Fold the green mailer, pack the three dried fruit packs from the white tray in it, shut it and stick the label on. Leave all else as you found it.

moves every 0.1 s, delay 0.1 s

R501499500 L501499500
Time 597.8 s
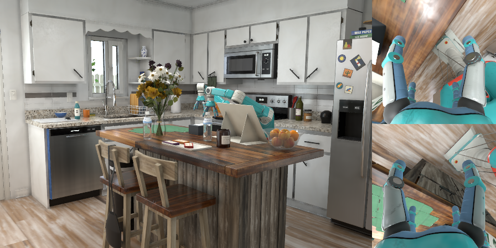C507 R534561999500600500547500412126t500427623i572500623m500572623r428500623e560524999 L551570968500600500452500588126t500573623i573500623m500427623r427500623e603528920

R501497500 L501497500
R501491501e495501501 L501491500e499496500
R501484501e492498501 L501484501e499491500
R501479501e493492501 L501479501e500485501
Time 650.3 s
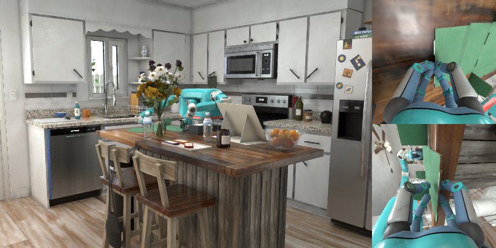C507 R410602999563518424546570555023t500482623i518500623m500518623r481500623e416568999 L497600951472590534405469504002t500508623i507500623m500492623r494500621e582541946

Ri495500500m500494500 Lt500496498r502500499
Rt500505500i495500500m500494500r505500500
Rt500505500i495500500m500494500r505500500 Lm500505497
Ri495500500m500494499r505500500
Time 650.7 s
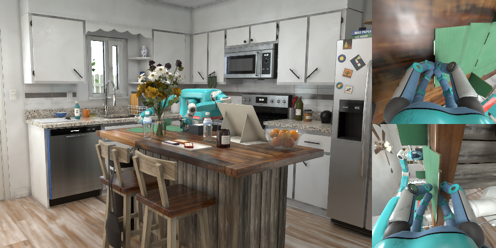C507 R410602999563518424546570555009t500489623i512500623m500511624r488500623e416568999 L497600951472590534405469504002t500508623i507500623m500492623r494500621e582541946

Rt500505500i494500500m500493499r505500500
Rt500500499i494500500m500498499r505500500
Rt500502499i497500498m500496498r503500499 Lr501500499
Rt500515490i478500484m500477484r522500485
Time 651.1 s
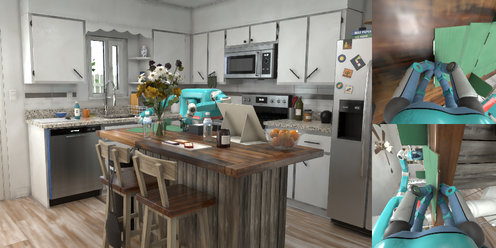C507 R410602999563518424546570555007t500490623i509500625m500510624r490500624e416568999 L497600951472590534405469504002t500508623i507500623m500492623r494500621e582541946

Rt500527480i465500466m500463466r535500467
Rt500531473i460500455m500459454r540500455
Rt500529474i461500457m500460455
Rm500461456
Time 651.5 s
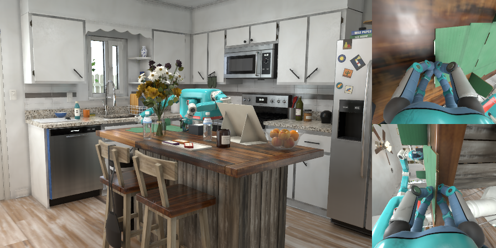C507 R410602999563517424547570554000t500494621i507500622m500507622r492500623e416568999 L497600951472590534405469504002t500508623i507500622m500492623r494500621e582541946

Rt500528475i462500458r539500455 Li496500498
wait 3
R500499501504501503500 Lm500504498
R500497501509501507500
R500496501512501510500
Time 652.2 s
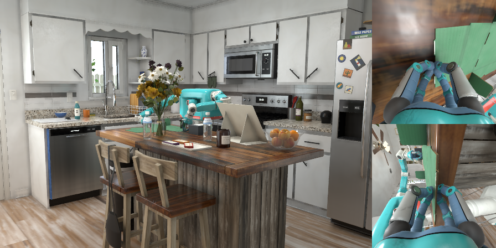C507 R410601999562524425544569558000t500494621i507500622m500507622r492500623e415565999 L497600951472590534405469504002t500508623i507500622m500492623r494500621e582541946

R501497500513501512500
R501498500513500512500 L499500503
R502498499513500511500 L496500506r501500499e495497499
R502500499510501508500 L495500507e495497499
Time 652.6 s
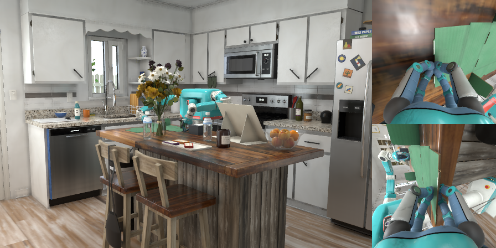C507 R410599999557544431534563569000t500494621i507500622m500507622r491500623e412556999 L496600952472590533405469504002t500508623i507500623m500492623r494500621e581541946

L497500504i496500498e498501500
Rt500527476
R501505500502500502500
hold
R501504500501500501500 L497500504501500501500
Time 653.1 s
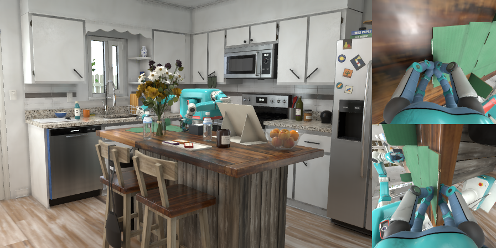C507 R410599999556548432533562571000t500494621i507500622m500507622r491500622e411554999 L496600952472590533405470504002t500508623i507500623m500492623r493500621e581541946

R501503499500500500500 L497500504502500502500
R501502499500500500500 L498500503505501504500
R502501499 L498500503508501506500
R502500499 L498500502510500508500t500495498
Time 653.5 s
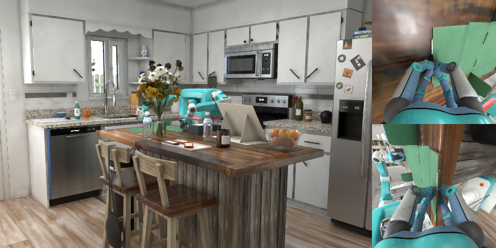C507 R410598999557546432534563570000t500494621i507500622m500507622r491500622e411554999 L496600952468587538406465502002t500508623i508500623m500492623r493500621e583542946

R502500499 L498500502511500509500
R502500499 L498500502510501509500
L498499502510501509500
L498497503508500507500
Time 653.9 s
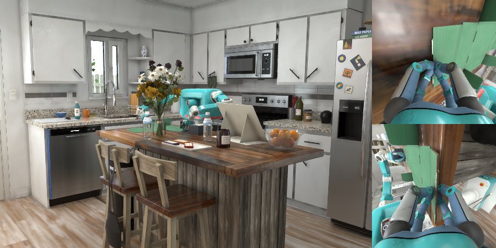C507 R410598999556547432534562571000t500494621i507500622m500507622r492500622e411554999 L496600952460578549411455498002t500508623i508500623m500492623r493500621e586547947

Rt499527477m499461456r540500454 L498495504505500504500
L498495504
R502501498500500500500
hold
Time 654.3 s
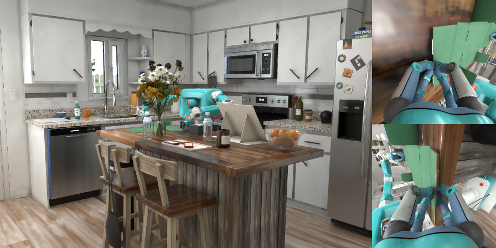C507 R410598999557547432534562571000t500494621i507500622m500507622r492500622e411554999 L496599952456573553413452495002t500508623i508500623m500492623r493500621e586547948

hold
R503500498502500502500 L497494504
R503498498504500504500 L497491504
R503496497507500507500 L496487506
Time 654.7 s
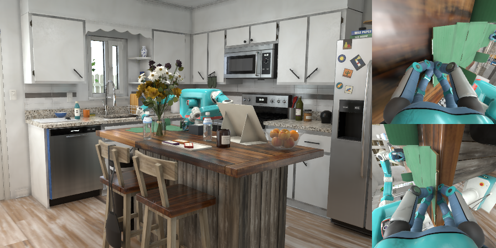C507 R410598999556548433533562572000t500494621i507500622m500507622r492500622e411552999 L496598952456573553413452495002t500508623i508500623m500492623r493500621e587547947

R504494497510501509500 L495485507
R505491496513501511500 L494483508
R506490495515500513500e491469488 L493483509
R507489493517500514500m499461457r540501453 L492483511
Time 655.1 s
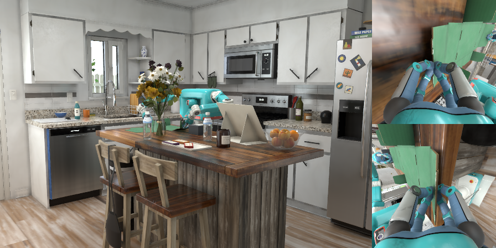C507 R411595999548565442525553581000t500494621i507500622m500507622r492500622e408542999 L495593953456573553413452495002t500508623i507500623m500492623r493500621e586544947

R508488492519500516500 L491484513
R510487489521500518500t499526478m499461457 L489485516501501501500
R511488487522500519500i462501458m499461456 L488487517
R511490486522500519500t499526478m499461457r539501453 L488489515
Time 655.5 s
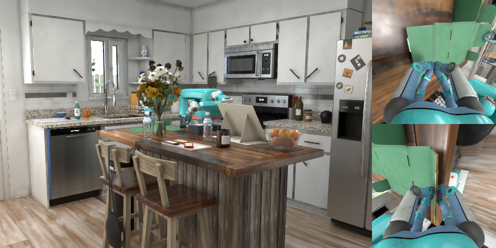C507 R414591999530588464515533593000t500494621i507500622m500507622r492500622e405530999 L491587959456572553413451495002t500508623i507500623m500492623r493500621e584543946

R511493486521500519500t499526478i462501459m499461457r539501453 L488491515
R511495487520500518500t499526478i462501459m499461457r539501453 L489495516
R510496488518501516500t499526478i462501459m499461457r539501453 L489497515
R508498490514500512500t499526478i462501459m499461457r539501453 L492499512
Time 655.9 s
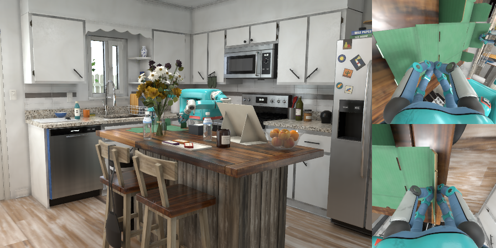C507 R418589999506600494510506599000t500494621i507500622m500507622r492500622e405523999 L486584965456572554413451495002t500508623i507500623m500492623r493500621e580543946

R506499493509500508500t499526478i462501459m499461457 L495499508
R504499497504500505500t499526478i462501459m499461456r539501452 Lm500505498
Rt499526478i462501459m499461456r539501452 L499498502
Rt499526478i462501459m499461457r539501453
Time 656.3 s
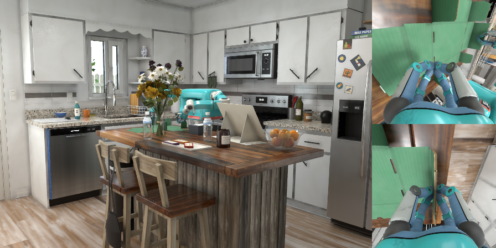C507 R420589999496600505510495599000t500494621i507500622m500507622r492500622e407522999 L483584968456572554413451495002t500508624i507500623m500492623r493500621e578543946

Rt499526478i462501459m499461457r539501453
Rt499526478i462501459m499461456r539501452
Rt499526478i462501459m498461456r539501452
R501500501t499526478i462501459m498461456r539501452
Rt499526478i462501459m498461456r539501452
Rt499526478i462501459m498461456r539501452
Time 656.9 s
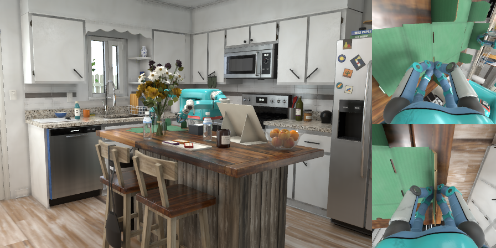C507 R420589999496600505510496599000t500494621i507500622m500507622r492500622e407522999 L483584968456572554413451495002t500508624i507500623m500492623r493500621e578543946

Rt499526478i462501459m498461456r539501452
Rt499526478i462501459m498461456r539501452
Rt499526478i462501459m498461456r539501452
Rt499526478i462501459m498461456r539501452 L506499495498499498500t500497498i497500498m500504498r501500500
R500499502t499526478i462501459m498461456r539501452 L514499486493499494500t500503499i503500499m500497499r494500501
R499499503t499526479i462501459m498461456r539501452 L520500479489500491500t500509499i510500500m500490500r487500502
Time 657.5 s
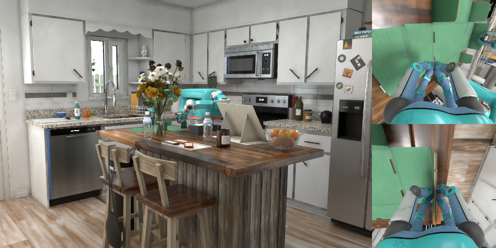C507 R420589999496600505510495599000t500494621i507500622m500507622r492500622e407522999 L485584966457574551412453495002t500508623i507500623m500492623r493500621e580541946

R498499504t499526479i462501459m498461456r539501452 L522501477487500490500t500510500i512500501m500488500r485500502
R497499505t499526479i462501459m498461456r539501452 L519506480487499490500r489500501
R497499505t499526478i462501459m498461456r539501451 L514514485489499491500i506500501r495500501
R497499504t499526478i462501459m498461456r539501451 L509520490491500493500m500498500
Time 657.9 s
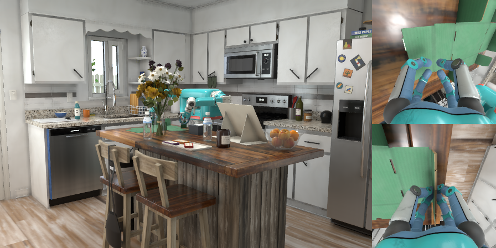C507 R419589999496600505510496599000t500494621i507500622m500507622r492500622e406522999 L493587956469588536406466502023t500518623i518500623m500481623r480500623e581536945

R498499504501500500500t499526478i462501459m498461456r539501451 L505523495493500494500
R499499503t499526478i462501459m498461456r539501451 L502521499496500496500r501500500e495504500
Rt499526479i462501459m498461456r539501451 L500517501e495504500
Rt499526479i463501459m498461456r539501451 L500510501499500500500
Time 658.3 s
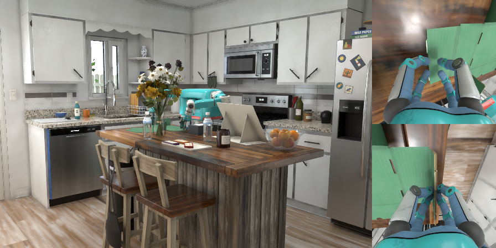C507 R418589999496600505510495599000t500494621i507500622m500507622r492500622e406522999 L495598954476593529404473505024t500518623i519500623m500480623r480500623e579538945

Rt499526479i463501460m498461456r539501451 L501504501m500501500r501500500
Rt499526479i463501460m498461456r540501451 Li499500500r501500500
Rt499525479i463501460m498461456r540501451 Lr501500500
Rt499525479i463501460m498461456r540501451 Lr501500500
Rt499525479i463501460m498461456r540501451 L501499501503500502500
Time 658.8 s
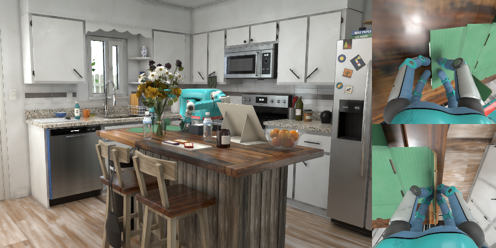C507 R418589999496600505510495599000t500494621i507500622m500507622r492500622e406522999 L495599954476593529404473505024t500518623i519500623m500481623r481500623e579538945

Rt499525479i463501460m498461456r540501451 L502500502508500506500
Rt499525479i463501460m498461456r540501451 L502501502509499508500
Rt499525479i463501460m498461456r540501451 L500500504505499505500
Rt499525479i463501460m498461456r540501451 L498499505505500505500
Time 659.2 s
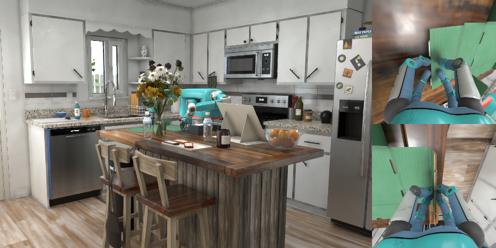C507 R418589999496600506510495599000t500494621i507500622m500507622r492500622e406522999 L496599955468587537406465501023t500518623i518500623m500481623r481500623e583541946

Rt499525479i463501460m498461456r540501450 L498499504510500508500i501500500
Rt499525479i463501460m498461456r540501449 L500498501514500511500
Rt499525479i463501460m498461456r540501449 L501498500515501512500
Rt499525479i463501460m498461456r540501449 L500498501512500511500
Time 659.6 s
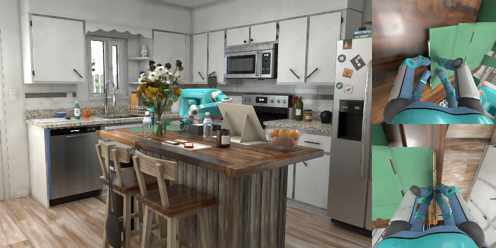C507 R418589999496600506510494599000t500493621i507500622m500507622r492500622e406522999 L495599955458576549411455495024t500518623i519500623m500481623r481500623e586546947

Rt499525479i463501460m498461456r540501450 L499496502507500507500
Rt499525479i463501460m498461456r540501450 L499495503504500504500
Rt499525479i463501460m498461456r540501450 L498494504
Rt499525479i463501460m498461456r540501450 L497495504
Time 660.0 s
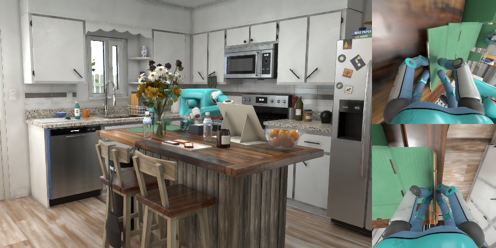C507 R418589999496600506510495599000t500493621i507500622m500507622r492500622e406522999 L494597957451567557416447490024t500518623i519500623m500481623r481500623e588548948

Rt499525480i463501461m498461456r540501450 L497494504
Rt499525480i463501461m498461456r540501450 L497495505
Rt499525480i463501461m498461456r540501450 L497496505
Rt499525480i463501461m498461456r540501450 L498498504
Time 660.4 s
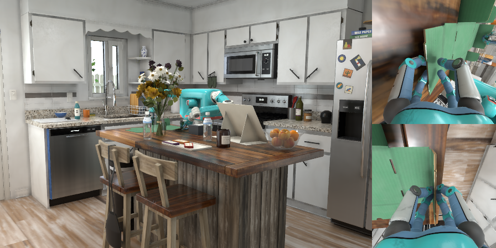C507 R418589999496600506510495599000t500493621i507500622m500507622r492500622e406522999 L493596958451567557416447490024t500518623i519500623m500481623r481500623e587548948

Rt499525480i463501461m498461456r540501450 Li499500500
Rt499525480i463501461m498461456r540501450
Rt499525480i463501461m498461456r540501450
Rt499525480i463501461m498461456r540501450
Rt499525480i463501461m498461456r540501450 Lt500495500i495500500m500505500r505500500
Rt499525480i463501461m498461456r540501450 L500499501
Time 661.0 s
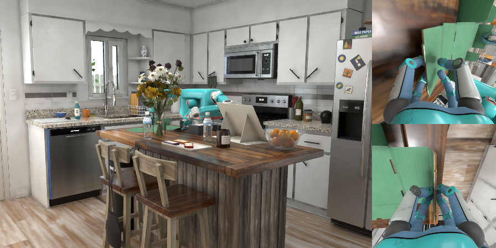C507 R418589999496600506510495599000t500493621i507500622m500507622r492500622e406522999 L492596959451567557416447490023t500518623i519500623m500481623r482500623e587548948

Rt499525480i463501461m498461456r540501450 Lt500495500i494500500m500505500
Rt499525480i463501461m498461456r540501449 Lt500494500i494500500m500506500r505500500
Rt499525480i463501461m498461456r540501449 Lt500495500i494500500m500506500r505500500
Rt499525480i463501461m498461456r540501449 Lt500495500i493500499m500506500r505500500
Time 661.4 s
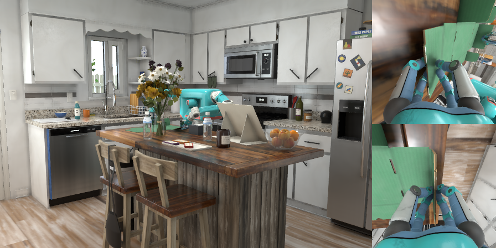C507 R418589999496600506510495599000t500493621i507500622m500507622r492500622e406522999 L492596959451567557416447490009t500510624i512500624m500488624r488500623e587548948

Rt499525480i463501461m498461456r540501449 Lt500494500i495500499m500506499r505500500
Rt499525480i463501461m498461456r540501449 Lt500499499i499500499m500501499r505500500
Rt499525480i463501461m498461456r540501449 Lt500498499i496500498m500504498r502500499
Rt499525480i463501461m498461456r540501449 L501499501t500485490i477500486m500522486r519500487
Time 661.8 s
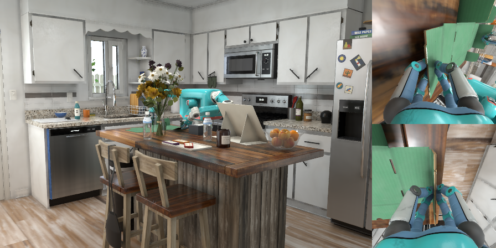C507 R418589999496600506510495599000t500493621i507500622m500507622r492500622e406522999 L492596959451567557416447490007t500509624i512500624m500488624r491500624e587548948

Rt499525480i463501461m498461456r540501449 Lt500474480i462500468m500537469r533500470
Rt499525480i463501461m498461455r540501448 Lt500468471i457500452m500543453r541500454
R500499501t499525480i463501461m498461455r540501448 Li459500454m500541455
Rt499525480i463501461m498461455r540501448 Li460500456m500539457
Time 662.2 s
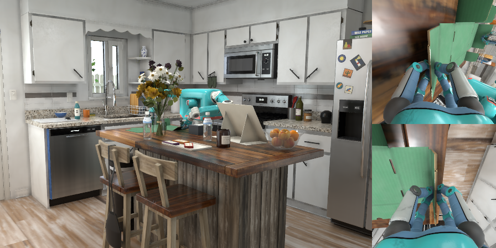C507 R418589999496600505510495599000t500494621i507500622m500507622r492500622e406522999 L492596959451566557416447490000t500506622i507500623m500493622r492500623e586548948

Rt499525480i463501461m498461455r540501448 Lt500470473
Rt499524480i463501461m498461455r540501448 L502500498
Rt499524480i463501461m498461455r540501448
Rt499524480i463501461m498461455r540501448 L502500499
Rt499524480i463501461m498461455r540501448 L501498500498500498500
Rt499524480i463502461m498461455r540501448 L500494502496500497500
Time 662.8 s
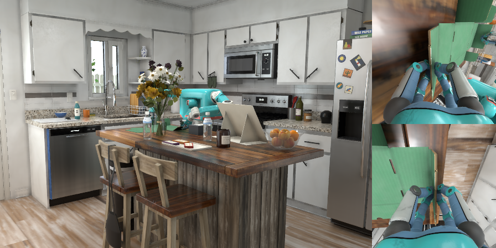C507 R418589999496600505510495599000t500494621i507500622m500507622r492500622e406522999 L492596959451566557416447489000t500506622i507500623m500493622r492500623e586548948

Rt499524480i463502461m498461455r540501448 L497490505491500493500
Rt499524481i463502462m498461456r540501448 L495488508485500487500
Rt499524481i463502462m498461455r540501448 L493488510480500483500
Rt499524481i463502462m498461455r540501448 L491489512478500482500
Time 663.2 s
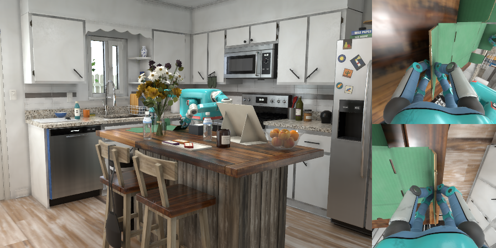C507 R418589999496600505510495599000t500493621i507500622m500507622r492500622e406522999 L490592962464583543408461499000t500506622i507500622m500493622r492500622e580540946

R501498500497499498500t499524481i463502462m498461455r540501448 L490490514478500482500
R502497500490498493500t499524481i463502462m498461455r540501448 L489492516478500482500
R503497498491498493500t499524481i463502462m498461455r540501448 L488494517479500483500
R506497494500499500500t499525480i463502462m498461455r540501448 L487496517481500484500
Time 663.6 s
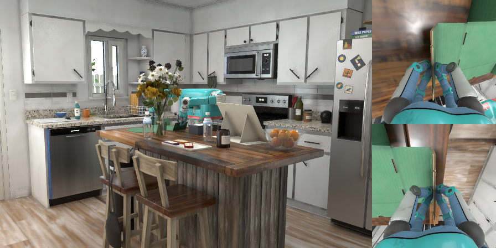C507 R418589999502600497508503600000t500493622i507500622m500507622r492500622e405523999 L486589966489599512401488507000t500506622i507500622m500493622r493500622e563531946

R509498490506500505500t499525480i463502462m498461455r540501448e505493476 L489499515485500487500
R510499490506500505500t499525480i463502462m498461455r540501448 L491500513490501491500
R508499492503499503500t499525480i463502462m498461455r540501448 L493500511495501495500
Rt499526480i464502462m498461455r540501448
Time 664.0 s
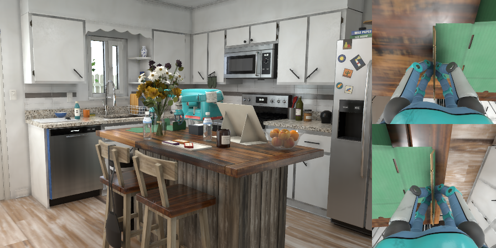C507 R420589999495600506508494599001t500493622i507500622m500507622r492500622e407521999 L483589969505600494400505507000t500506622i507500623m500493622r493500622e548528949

Rt498526479i463502462m498461455r540501447
Rt498526479i464502462m498461455r540501447 Lm499539459r539500455
Rt498526479i464502462m498461455r540501447
R503498498494499495500t499514491i478501484m498475481r527501478 L500499503506500505500t500483489i475500482m500524483r525500481
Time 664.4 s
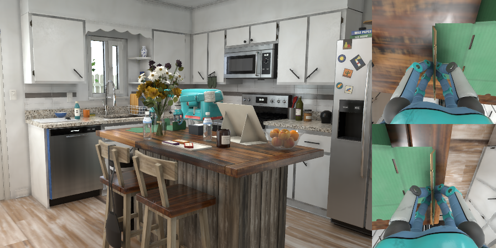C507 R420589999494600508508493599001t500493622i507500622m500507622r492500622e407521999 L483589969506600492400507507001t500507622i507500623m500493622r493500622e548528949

R499497503488499490500t500500501i499500500m500499500r501500500 L505497498512500510500t500501500i499500500m500501500r501500500
R495497508483499485500t500498500i501500500m500501500r499500500 L510497493518500514500t500501500i501500500m500499500r499500500
R492497513480499482500t500497500i503500500m500503500r497500500 L513498489521500517500t500502500i503500500m500497500r497500500
R489498516480500482500t500496499i503500499m500503499r497500499 L515499485521500518500t500503499i503500499m500497499r497500499e554509493
